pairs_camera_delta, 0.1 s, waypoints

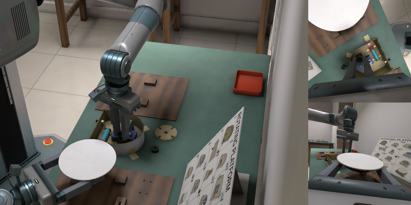R -183 170 1385, 82 -37 43, 57 51 -65, 114. L -101 96 1535, 2 78 63, -81 -35 47, 23. Base. Camera 1093, -2 -78 -63

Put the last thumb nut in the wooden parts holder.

R: position x=+0 y=+0 z=+0 rotation rx=-0.2 ry=-0.1 rz=+0.2 grip=-3 | L: position x=+0 y=-5 z=-4 rotation rx=+0.1 ry=+0.2 rz=+0.1 grip=-23 | base forward=+0 left=+0 turn_left=+0.0
